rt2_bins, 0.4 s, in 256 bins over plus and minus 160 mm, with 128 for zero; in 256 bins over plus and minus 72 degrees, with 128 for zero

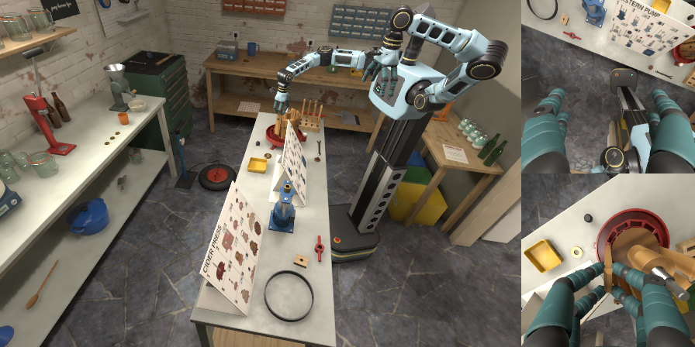R 561 -282 256, 1 0 -100, -74 -67 0, 7, tips 18 -12 131, 19 12 131, -19 11 131, -19 -10 131. L 368 259 645, 0 0 -100, 0 -100 0, 112, tips 19 66 131, 19 -66 131, -19 -66 131, -19 66 131. Base. Camera 1007 1108 1022, -18 -73 -66, -98 20 6

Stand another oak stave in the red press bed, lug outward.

0 128 128 120 128 128 128 255 128 128 128 128 128 128 128 128 128 128 128 128 128 128 128 128 128 128 0 128 128 128 128 128 128 128 128 128 128 128 128 128 128 128
